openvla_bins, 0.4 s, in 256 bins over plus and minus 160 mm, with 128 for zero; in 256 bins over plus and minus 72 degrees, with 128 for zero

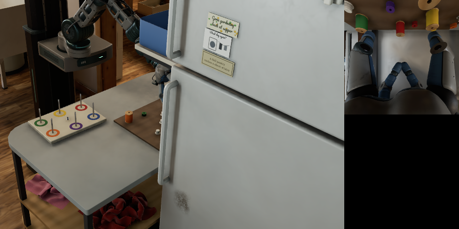R 49 -83 1692, 60 77 -22, 78 -63 -7, 84, tips 0 -94 157, 93 0 158, 0 9 154, -10 0 153. Camera 988, 7 -84 -54

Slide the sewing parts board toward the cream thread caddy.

169 160 102 123 130 124 109 128 128 128 128 128 128 128 128 128 128 128 128
